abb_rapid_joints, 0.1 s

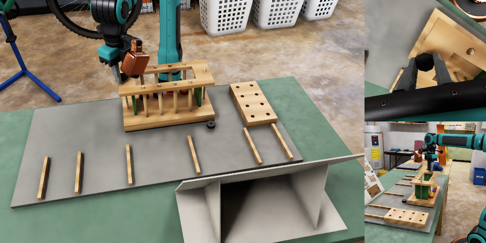R joints 18 -14 105 0 89 -69, 490 -136 182, 0 0 -100, -78 62 0, 29. Camera 1290 29 749, -72 2 -70, 4 100 -1
MoveAbsJ [17.7,-14.0,104.6,0.1,89.3,-69.2], vmax, fine, tool0;
g_MoveTo 28.7;

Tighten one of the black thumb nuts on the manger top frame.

MoveAbsJ [17.6,-14.0,104.6,0.1,89.4,-30.1], vmax, fine, tool0;
g_MoveTo 0.2;
